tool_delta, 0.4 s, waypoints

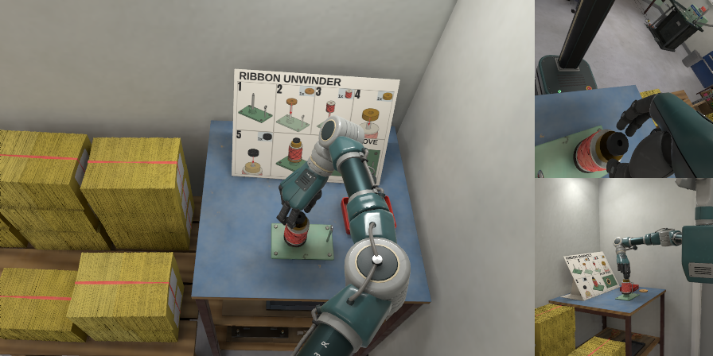R 108 861 479, 0 100 1, -76 0 -65, 38, tips 15 21 124, 24 74 125, 6 74 125, -10 42 60, -22 41 54. Base. Camera 1821, 3 83 56, 100 -4 0

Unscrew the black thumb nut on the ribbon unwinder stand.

R502500499500499605502t500499500i500501500m500501500r500499505l501498504 B500500500
